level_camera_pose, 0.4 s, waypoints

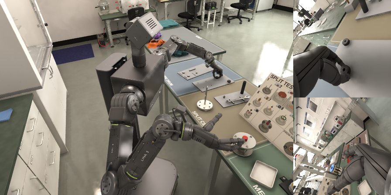R 217 443 406, 91 -4 40, 40 27 -88, 81, tips 13 -10 103, 18 89 104, 3 90 105, -11 90 102, -24 88 86. L 495 828 1310, 0 100 0, -97 0 23, 11, tips 13 -23 104, 13 -56 105, 5 -38 53, -8 -35 48, -18 -35 43. Base. Camera 852, -5 60 80, 100 8 0
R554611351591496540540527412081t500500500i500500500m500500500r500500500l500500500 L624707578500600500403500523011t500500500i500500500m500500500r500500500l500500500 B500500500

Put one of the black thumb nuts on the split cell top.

R554611351591495540540527412081 L624704577500600500403500522000t500490498i501511497r499500500
